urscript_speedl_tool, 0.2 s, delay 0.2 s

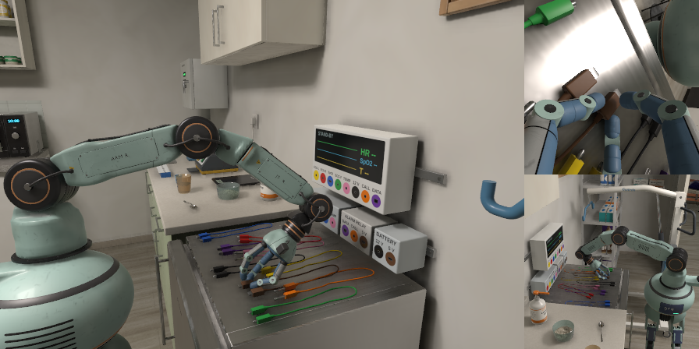R -31 462 747, -68 68 -27, -63 -36 68, 21, tips 0 -17 146, 16 9 146, -16 10 147. Base. Camera 483, 0 24 97, 100 0 0

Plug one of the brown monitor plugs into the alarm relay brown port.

speedl(in_tool([-0.001, -0.005, -0.002, 0.00, 0.00, 0.00]), a=5)
rq_move(243)
set_thumb([0.000, 0.050, -0.018])
set_index([-0.035, -0.020, -0.025])
set_middle([0.054, -0.030, -0.025])
set_base([0.000, 0.000, 0.00])
